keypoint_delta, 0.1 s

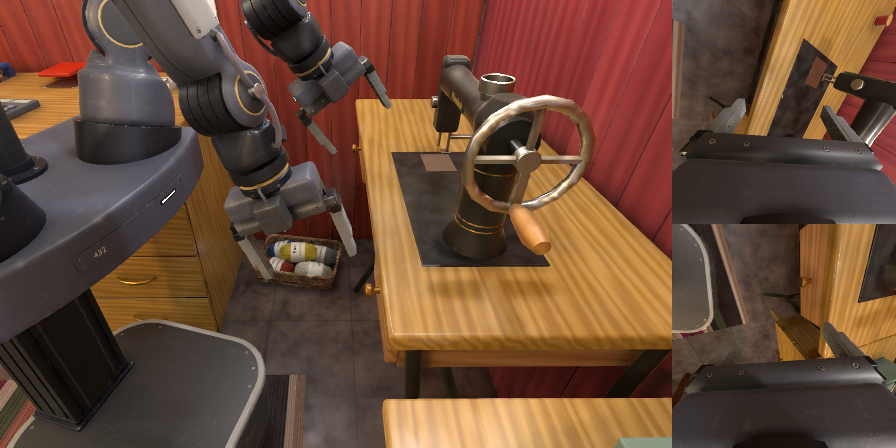R -38 340 402, 34 94 0, 94 -34 0, 110. L 36 252 650, 54 82 20, 77 -57 28, 110. Camera 1130, 0 58 81, 100 0 0

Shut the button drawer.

done
